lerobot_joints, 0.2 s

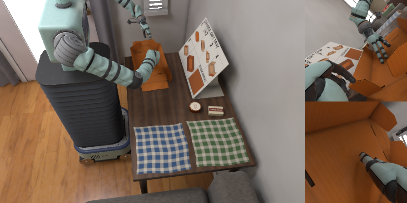R joints 54 15 -74 72 72 -51 -22, 431 71 2, 26 -10 -96, -10 99 -13, 25, tips 46 87 62, 22 120 81, 4 129 86. L joints 31 74 -66 80 -19 50 44, 416 337 63, 19 -39 -90, -40 81 -43, 45, tips 13 0 101, 13 -78 102, 5 -36 62. Torso joints 298. Base. Camera 290 -987 1063, 7 60 -79, 99 -13 -1
{"right_j1.pos": 54.4, "right_j2.pos": 15.2, "right_j3.pos": -73.6, "right_j4.pos": 72.3, "right_j5.pos": 72.0, "right_j6.pos": -51.5, "right_j7.pos": -22.5, "right_grip.pos": 31, "right_thumb_x.pos": 46.4, "right_thumb_y.pos": 87.2, "right_thumb_z.pos": 62.0, "right_index_x.pos": 22.0, "right_index_y.pos": 120.2, "right_index_z.pos": 81.2, "right_middle_x.pos": 3.6, "right_middle_y.pos": 128.9, "right_middle_z.pos": 85.8, "left_j1.pos": 31.0, "left_j2.pos": 74.0, "left_j3.pos": -66.5, "left_j4.pos": 80.2, "left_j5.pos": -18.8, "left_j6.pos": 49.9, "left_j7.pos": 44.5, "left_grip.pos": 56, "left_thumb_x.pos": 12.7, "left_thumb_y.pos": 0.0, "left_thumb_z.pos": 101.1, "left_index_x.pos": 12.6, "left_index_y.pos": -78.4, "left_index_z.pos": 102.1, "left_middle_x.pos": 5.3, "left_middle_y.pos": -36.3, "left_middle_z.pos": 62.4, "t1.pos": 298.1, "forward.pos": 0.0, "left.pos": 0.0, "turn_left.pos": 0.0}

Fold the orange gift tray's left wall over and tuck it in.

{"right_j1.pos": 55.2, "right_j2.pos": 13.8, "right_j3.pos": -74.7, "right_j4.pos": 70.2, "right_j5.pos": 71.8, "right_j6.pos": -53.7, "right_j7.pos": -21.4, "right_grip.pos": 12, "right_thumb_x.pos": 46.5, "right_thumb_y.pos": 87.1, "right_thumb_z.pos": 62.0, "right_index_x.pos": 22.0, "right_index_y.pos": 116.4, "right_index_z.pos": 85.1, "right_middle_x.pos": 12.5, "right_middle_y.pos": 115.9, "right_middle_z.pos": 97.4, "left_j1.pos": 25.5, "left_j2.pos": 74.3, "left_j3.pos": -62.7, "left_j4.pos": 78.7, "left_j5.pos": -14.0, "left_j6.pos": 50.1, "left_j7.pos": 40.6, "left_grip.pos": 55, "left_thumb_x.pos": 12.0, "left_thumb_y.pos": -0.4, "left_thumb_z.pos": 101.1, "left_index_x.pos": 13.1, "left_index_y.pos": -78.3, "left_index_z.pos": 102.2, "left_middle_x.pos": 5.3, "left_middle_y.pos": -36.5, "left_middle_z.pos": 62.0, "t1.pos": 297.6, "forward.pos": -0.1, "left.pos": 0.0, "turn_left.pos": 0.0}
